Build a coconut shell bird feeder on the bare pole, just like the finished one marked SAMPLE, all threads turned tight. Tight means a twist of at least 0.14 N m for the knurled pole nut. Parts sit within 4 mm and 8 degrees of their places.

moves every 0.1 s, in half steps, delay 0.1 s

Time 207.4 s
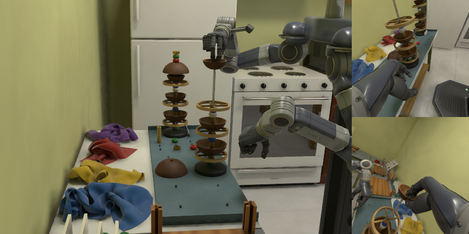C516 R537547588487584447465446423000t515538623i525551625m506554625r490543556l478542551e564563698 L568616542526591533579500438019t515477625i516429625m506457574r490460566l478461560e641606507

hold
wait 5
R502508501
R502522501
R502544501
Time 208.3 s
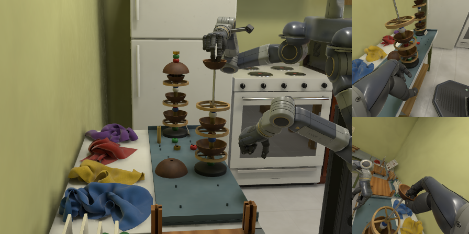C516 R537547588487584447465446423000t516538623i525551625m506554625r490543556l478542551e565564698 L568616542526591533579500438019t515477625i516429625m506457574r490460566l478461560e641606507

R502564501e523544508
R503580503e532554507
R503588503e539562506
R502584501e539560502
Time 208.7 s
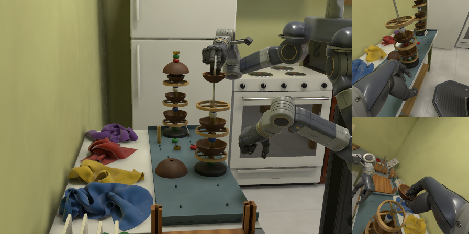C516 R537560588487584447465446423000t515538623i525551625m506554625r490543556l478542551e569573699 L568616542526591533579500438019t515477625i516429625m506457574r490460566l478461560e641606507

R502572501e533550499
R504552502
R504530502t502512496i498494498m500495498
R502512501t501504499i499498499m500498499
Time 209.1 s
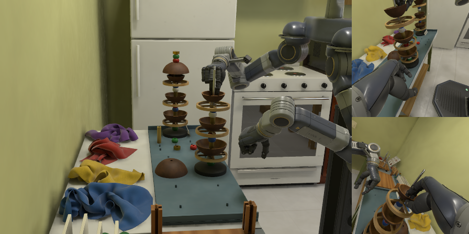C516 R537576588487584447465446423000t516538623i525551625m506554625r490543556l478542551e577584699 L568616542526591533579500438019t515477625i516429625m506457574r490460566l478461560e641606507

Rt500499500i500501500m500501500
Rt500498500i500502500m500502500
Rt500497500i500503500m500503500
Rt500496500i500505500m500504500
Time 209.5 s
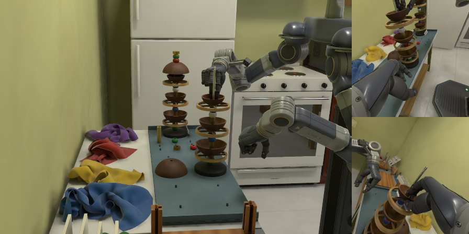C516 R537578588487584447465446423003t515536624i525553626m506555625r490543556l478542551e578585699 L568616542526591533579500438019t515477625i516429625m506457574r490460566l478461560e641606507

R504500502t500494500i500509500m500506500r500498504l501498503
Rt500496500m500505500r500499504l501497504
Rt500499501i499505500r500498507l500499504
R502498501l500499502
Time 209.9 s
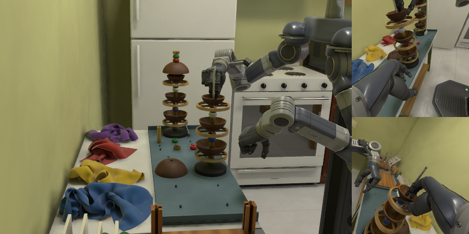C516 R537578588487584447465446423016t515530624i525561626m506561625r490541559l478540553e578585699 L568616542526591533579500438019t515477625i516429625m506457574r490460566l478461560e641606507

Rm500501500r500500504l500500502
Rr500500502
Rr500500502l501500502
Rr500500502
Rr500500502l500500502
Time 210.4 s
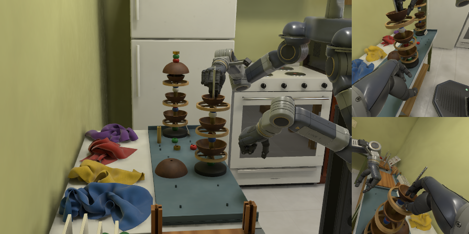C516 R537578588487584447465446423017t515531625i524563626m507563625r490541565l479540557e578585699 L568616542526591533579500438019t515477625i516429625m506457574r490460566l478461560e641606507

R504498502l500500502
R505488509
R505474518
R507462525
R507462529501504498500
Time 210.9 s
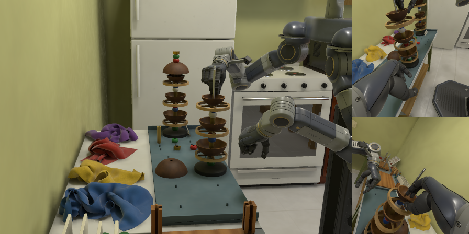C516 R537575589487584447465446423017t515531625i524563626m507563625r490541566l478540559e578584700 L568616542526591533579500438019t515477625i516429625m506457574r490460566l478461560e641606507

R499476528502510496500
R492492523502516496500
R492502518502516496500e508492512
R494506513502512496500
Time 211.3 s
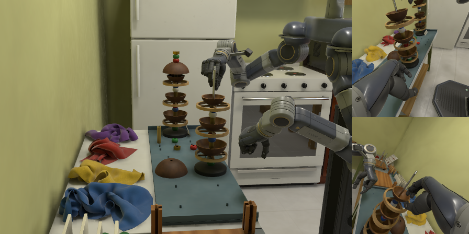C516 R537570595485584449459447426017t515531625i524563626m506563625r490541566l478540559e579581703 L568616542526591533579500438019t515477625i516429625m506457574r490460566l478461560e641606507

R497504507501508498500
hold
hold
hold
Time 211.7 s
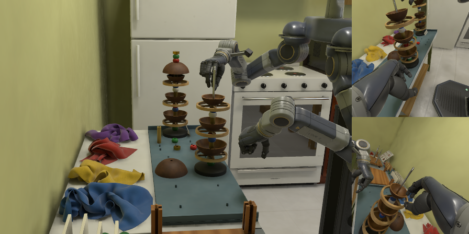C516 R535571597483585450453449428017t515531625i524563626m506563625r490541566l478540559e580581705 L568616542526591533579500438019t515477625i516429625m506457574r490460566l478461560e641606507

Rt500499500i500502500m500499500
Rt499490502i499513503m499494496
Rt499475502i496528502m499482477
Rt500466500i493536499m499482461
Rt501467496i494529495m501488461
Ri495516496m501498473
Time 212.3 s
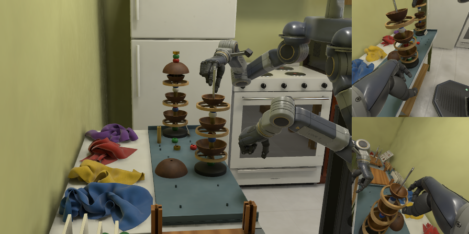C516 R536571597483585450453449428043t514509627i520589628m505545602r490541566l478540559e580581705 L568616542526591533579500438019t515477625i516429625m506457574r490460566l478461560e641606507

hold
Rt500496499m500501495
hold
hold
hold
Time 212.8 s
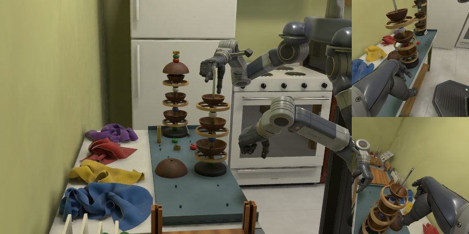C516 R535571597483585450453449428072t515488623i515605624m506543575r490541566l478540559e580581705 L568616542526591533579500438019t515477625i516429625m506457574r490460566l478461560e641606507

R498502504501504498500t500514502i500492502
R494508508501510498500t500517502i500489502
R487516514500518496500t500515501i500488501
R481522522501528492500t500510500i500489500
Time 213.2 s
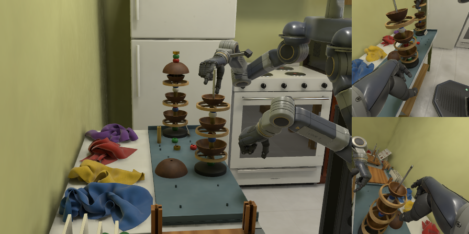C516 R534573598481585451449449430053t515501625i515596626m506543575r490541566l478540559e580581705 L568616542526591533579500438019t515477625i516429625m506457574r490460566l478461560e641606507

R477526527500534489500t500510500i500490500
R473528527500536489500t500513500i500489500
R473530527500536489500t500511500i500489500
R474530528499538488500t500509500i500489500e509522489
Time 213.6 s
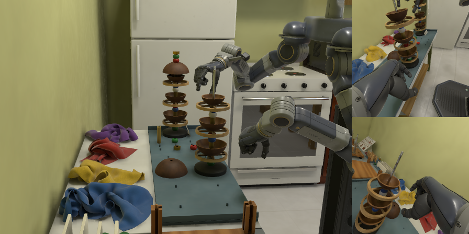C516 R528579604477587457429455446033t515515625i515582626m506543575r490541566l478540559e583586704 L568616542526591533579500438019t515477625i516429625m506457574r490460566l478461560e641606507

R474530528498538490500t500508500i500489500e508524486
R474530528498538490500t500503499i500495499m500500499r500500499e508526482
R474530528496538489500i500496500r500499500e507526479
R474530528496536489500t500502499i500496499
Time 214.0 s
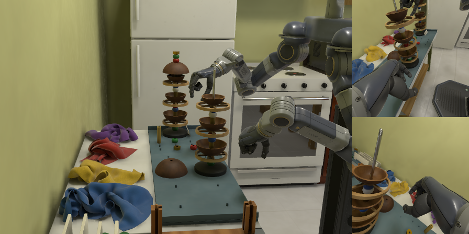C516 R522586610473588462413460470020t515523624i515572625m506543574r490541566l478540559e585591701 L568616542526591533579500438019t515477625i516429625m506457574r490460566l478461560e641606507

R474530528495536491500t501509498i501490498m500500498r500500498l501500499
R475530526495538491500t500500501i500498499m500500501r500501500l501500500
R475530526493538490500t500505499i500494499m500500499r500501499l501500499
R477528527492538492500t499496501i499504501m500500501r500500501l500499501
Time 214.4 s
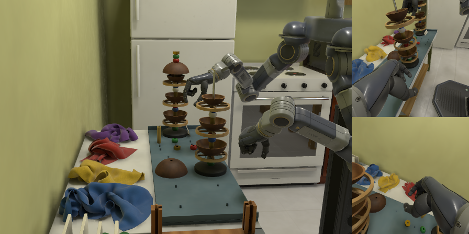C516 R516593616469589466406466497014t516526624i516566624m506543573r490540565l479540559e587597695 L568616542526591533579500438019t515477625i516429625m506457574r490460566l478461560e641606507

R477528527492536492500t499499500e499514478
R477528527492536492500e495512481
R479528528492538494500e497512477
R481528529492538494500
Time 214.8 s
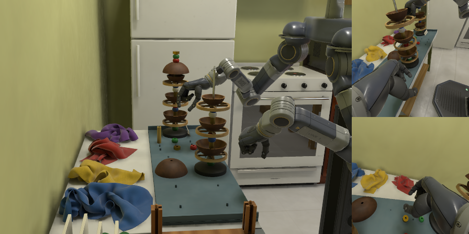C516 R510599622466589469407473525016t515525624i515569625m506543574r490540566l479539560e587601690 L568616542526591533579500438019t515477625i516429625m506457574r490460566l478461560e641606507

R482528527492538494500
R482526525491538496500
R482526525493538497500
R484526526493538497500
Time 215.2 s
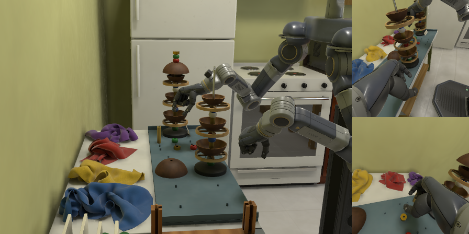C516 R505605628461588474417479552016t515525624i515569625m506543574r490540566l479539560e587604685 L568616542526591533579500438019t515477625i516429625m506457574r490460566l478461560e641606507

R484526526490536498500e491502481
R484524526489536500500e490500483
R487524525491538500500e489500480
R489524524491538500500e488500477
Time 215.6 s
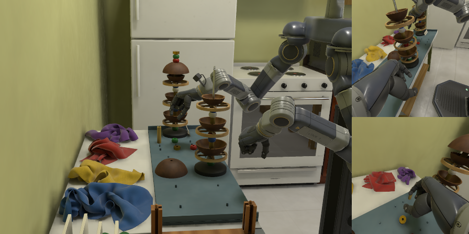C516 R501611634456587479435485574016t515525624i515569625m506543574r490540566l479539560e586605680 L568616542526591533579500438019t515477625i516429625m506457574r490460566l478461560e641606507

R489522524491538500500
R489522524491538500500
R489522524492538503500
R489522524492538503500
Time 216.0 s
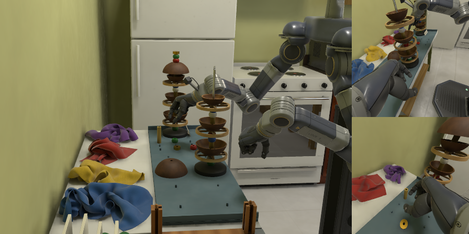C516 R498616639450586487459490591016t515525624i515569625m506543574r490540566l479539560e584605676 L568616542526591533579500438019t515477625i516429625m506457574r490460566l478461560e641606508

R490522522492538503500
R490522522494538504500
R490524522494536504500e479490482
R489524524494536504500
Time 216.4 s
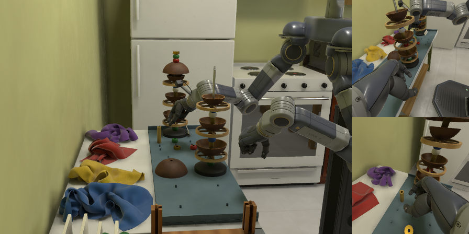C516 R496621644446584497487495599016t515525624i515569625m506543574r490540566l479539560e581605670 L568616542526591533579500438019t515477625i516429625m506457574r490460566l478461560e641606508

R488524523493536506500
R487528519494532504500
R489524515497522503500
R491518511499512502500
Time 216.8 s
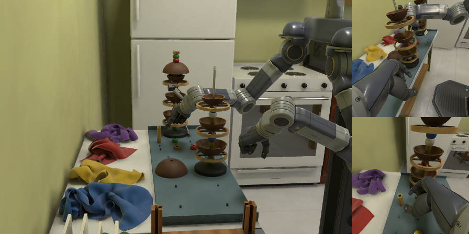C516 R492627649444582507512499599016t515525624i515569625m506543574r490540566l479539560e577603666 L568616542526591533579500438019t515477625i516429625m506457574r490460566l478461560e641606507

R495510507499506502500
R499504502
hold
hold
hold
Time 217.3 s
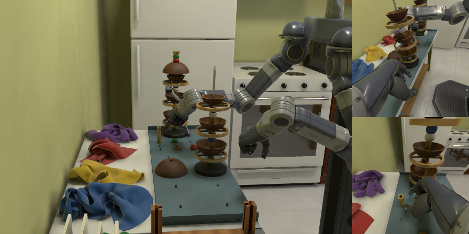C516 R491629649443582509516500599016t515525624i515569625m506543574r490540566l479539560e576602664 L568616542526591533579500438019t515477625i516429625m506457574r490460566l478461560e641606507

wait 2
R497508503
R488520503
R481528503
R479532504
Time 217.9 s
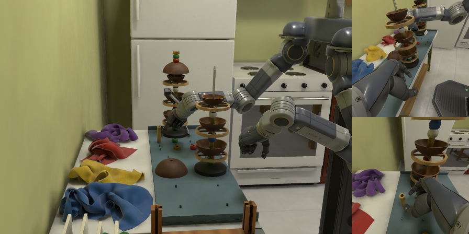C516 R489632650443582509516500599016t515525624i515569625m506543574r490540566l479539560e575602664 L568616542526591533579500438019t515477625i516429625m506457574r490460566l478461560e641606507

R481530505
R487522505
R495510502
R500502500
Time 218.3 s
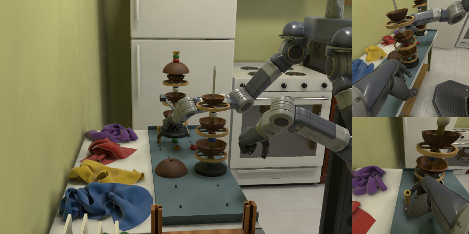C516 R485638650443582509516500599016t515525624i515569625m506543574r490540566l479539560e574601662 L568616542526591533579500438019t515477625i516429625m506457574r490460566l478461560e641606507

hold
Rt500503500i500497500
Rt500504500
Ri500497500
Rt500503500i500496500
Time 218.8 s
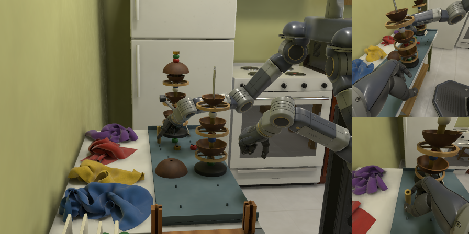C516 R485638650443582509516500599012t515528624i515567625m506543574r490540566l479539560e574601662 L568616542526591533579500438019t515477625i516429625m506457574r490460566l478461560e641606507

Rt500503500
Rt500503500i500496500
Rt500503500i500496500
Rt500503500i500496500
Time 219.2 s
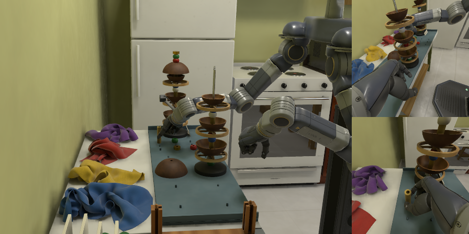C516 R485638650443582509516500599007t515531624i516563625m506543574r490540566l479539560e574601662 L568616542526591533579500438019t515477625i516429625m506457574r490460566l478461560e641606507

Rt500503500i500496500
Rt500501500i500498500
Rt501505499i501494498m500500499r500500498l500501499
Rt501509497i502490496m500500497r500500497l501500497
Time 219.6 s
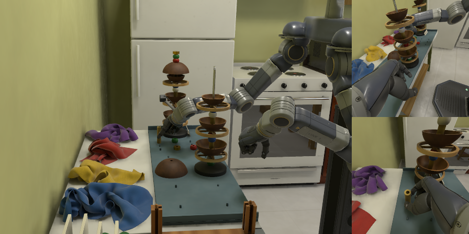C516 R485638650443582509516500599005t515532624i515561626m506543574r490540566l479539560e574601662 L568616542526591533579500438019t515477625i516429625m506457574r490460566l478461560e641606507

Rt501510496l501501497
Rt501512497i501490497m500500497r500500497
Rm500500497r500500497l501500497
Rm500500497l500500498
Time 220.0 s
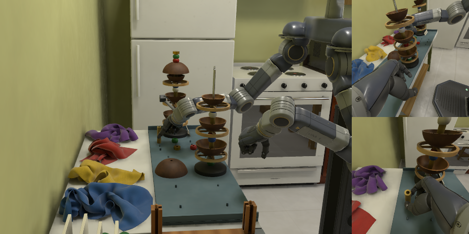C516 R485638650443582509516500599004t515533624i516560625m506543570r490540562l479540556e574601662 L568616542526591533579500438019t515477625i516429625m506457574r490460566l478461560e641606507

Rm500500497r500500497l500500498
R501498503t501510497m500500497r500501497l500500498
R501486503
R502470501500498500500m500500497r500501498l500501498
R505446493500492500500e493492512
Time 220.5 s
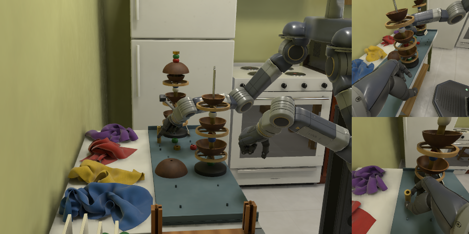C516 R485637650443582509516500599004t515533624i516560625m506544566r490541559l479540553e574601662 L568616542526591533579500438019t515477625i516429625m506457574r490460566l478461560e641606507

R510424487500486500500e494490519
R514418478500476500500m500501498r500501499l500501499e499496522
R518424469500466500500e504500521
R521434463500464500500
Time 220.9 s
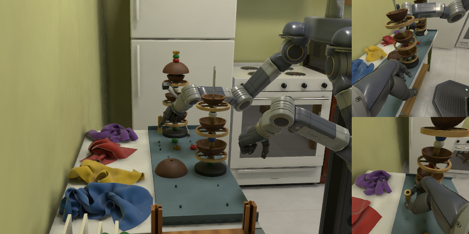C516 R486623647443582503505500600004t515533624i516560625m506544564r490541557l478541552e573599666 L568616542526591533579500438019t515477625i516429625m506457574r490460566l478461560e641606508

R521440463500462500500r499501499
R521444463500462500500
R521446463500462500500
R521448463500462500500
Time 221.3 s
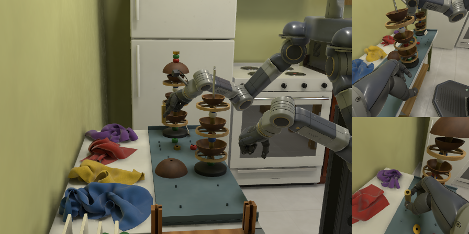C516 R491609638444582487477500597004t515533624i516560625m506545563r490542556l478541551e575600670 L568616542526591533579500438019t515477625i516429625m506457574r490460566l478461560e641606508

R522450464500462500500e496492518
R522448464500462500500e492488518
R522446464498462499500e492488514
R524446465498462499500e491486511
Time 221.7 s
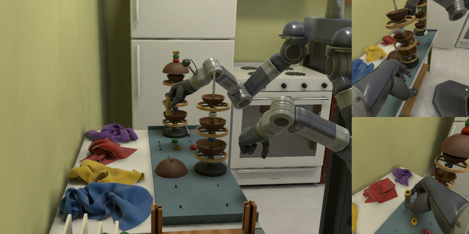C516 R495598629450582472450499587004t515533624i516560625m506545563r490542556l478541551e574598673 L568616542526591533579500438019t515477625i516429625m506457574r490460566l478461560e641606507

R524446465500462500500e487484510
R527446464500462500500e485482509
R527446464498462499500e482480505
R526446466498462499500e482478505
